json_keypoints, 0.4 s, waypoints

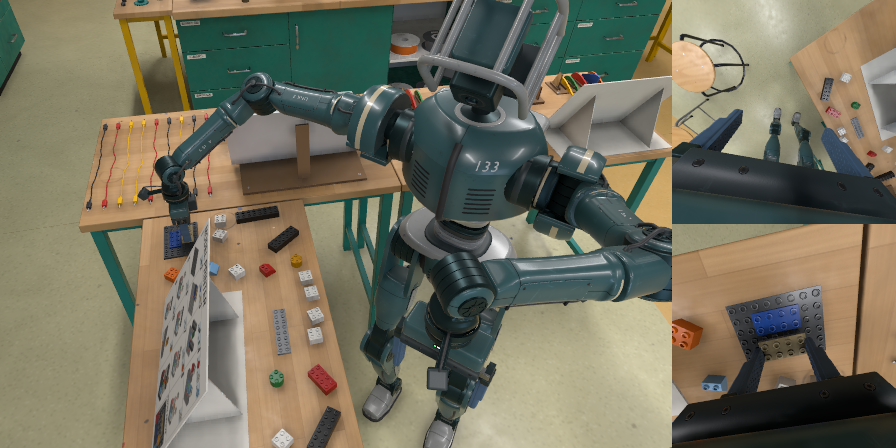R 303 -661 38, -1 1 -100, -67 -74 0, 57. L 530 159 371, 0 0 -100, 0 -100 0, 110. Base. Camera 935 243 1044, -61 -39 -69, -55 84 1
{"right": {"points": [303.3, -661.8, 158.3, 328.1, -632.5, 38.3, 276.9, -689.6, 38.3]}, "left": {"points": [530.2, 159.3, 490.9, 530.3, 94.3, 370.9, 530.2, 224.3, 370.9]}, "base": [0.0, 0.0, 0.000]}

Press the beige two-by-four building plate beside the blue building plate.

{"right": {"points": [305.7, -662.8, 155.3, 328.3, -637.3, 35.5, 282.6, -686.4, 35.2]}, "left": {"points": [529.7, 159.6, 491.1, 529.7, 94.6, 371.1, 529.7, 224.6, 371.1]}, "base": [0.0, 0.1, 0.000]}
